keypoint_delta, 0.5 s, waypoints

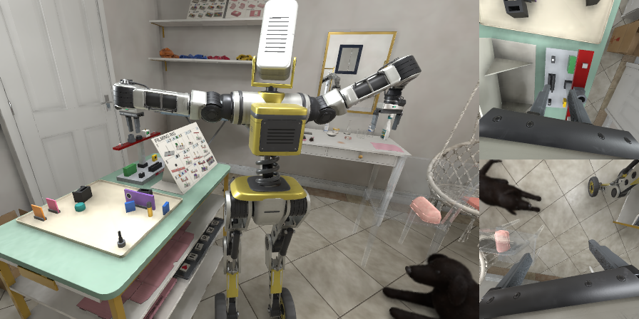R 747 221 1077, 0 100 0, -99 0 -13, 110. L -518 286 1058, 0 100 3, -92 -1 38, 35. Base. Camera 560, 2 37 93, 100 -4 0

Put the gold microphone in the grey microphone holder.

R500501500 L518506475505499507504498503 B500500500
